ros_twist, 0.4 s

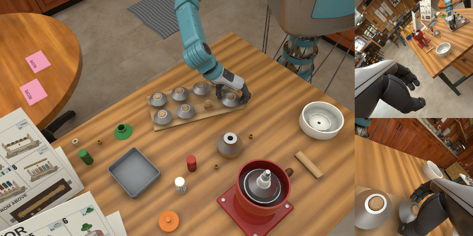R 294 -412 29, 0 1 -100, 43 90 1, 60, tips 15 9 124, 24 83 125, 7 85 126. L 474 262 336, 0 0 -100, -50 87 0, 28, tips 15 -26 124, 24 -68 125, 6 -68 125. Base. Camera 863 -625 788, -57 2 -82, 17 98 -10

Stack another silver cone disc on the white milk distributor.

right_twist: {linear: {x: 0.001, y: 0.000, z: 0.042}, angular: {x: 0.00, y: 0.00, z: 0.00}}
right_gripper: {position: 0.056}
right_thumb: {thumb_x: 0.001, thumb_y: 0.006, thumb_z: 0.000}
right_index: {index_x: 0.000, index_y: 0.000, index_z: 0.000}
right_middle: {middle_x: 0.000, middle_y: -0.003, middle_z: -0.002}
left_twist: {linear: {x: 0.000, y: 0.000, z: 0.000}, angular: {x: 0.00, y: 0.00, z: 0.00}}
left_gripper: {position: 0.028}
left_thumb: {thumb_x: 0.000, thumb_y: 0.000, thumb_z: 0.000}
left_index: {index_x: 0.000, index_y: 0.000, index_z: 0.000}
left_middle: {middle_x: 0.000, middle_y: 0.000, middle_z: 0.000}
cmd_vel: {linear: {x: 0.000, y: 0.000}, angular: {z: 0.000}}
